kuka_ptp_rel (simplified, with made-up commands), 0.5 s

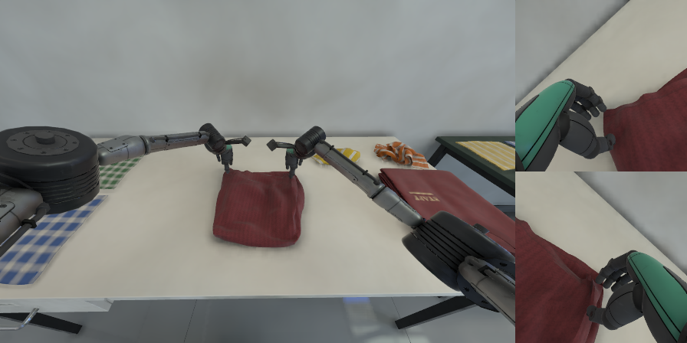R joints 65 24 -52 76 32 -72 38, 671 -127 858, 1 0 -100, 100 1 1, 37, tips 15 21 124, 21 72 125, 4 73 125, -13 73 122, -27 75 109. L joints 99 18 -115 53 77 -42 49, 721 121 840, 0 0 -100, -100 0 0, 37, tips 15 -21 124, 21 -73 125, 4 -72 125, -12 -73 122, -27 -75 110. Torso joints 225. Base. Head 0 31. Camera 155 0 1285, 77 0 -64, 0 -100 0

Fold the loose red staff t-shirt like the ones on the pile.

R: PTP_REL {A1 -0.19, A2 -0.86, A3 -0.30, A4 -0.99, A5 -1.02, A6 0.11, A7 1.13}
L: PTP_REL {A1 -1.24, A2 -1.14, A3 0.52, A4 -2.31, A5 0.68, A6 0.22, A7 -1.35}
L: GRIP(37.0)
